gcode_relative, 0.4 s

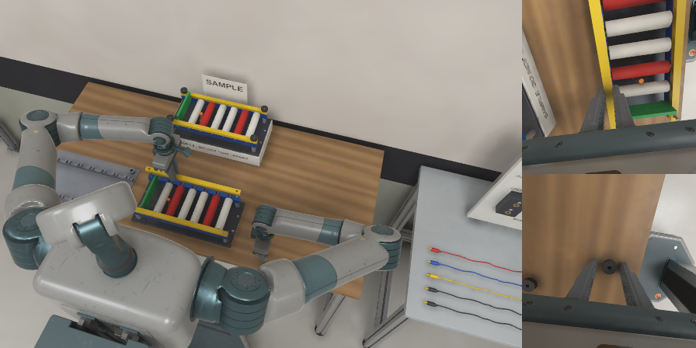R 387 -208 817, 0 0 -100, -100 -1 0, 44. L 534 171 917, 0 0 -100, -100 -1 0, 15. Base. Camera -144 -332 2235, 50 13 -86, 28 -96 1

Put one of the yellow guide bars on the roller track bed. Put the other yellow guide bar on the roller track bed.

T1 G91 G1 X-0.1 Y0.3 Z0.3
T2 G91 G1 X-2.2 Y0.1 Z-13.6 A0.0 B0.0 C0.0 S0.2
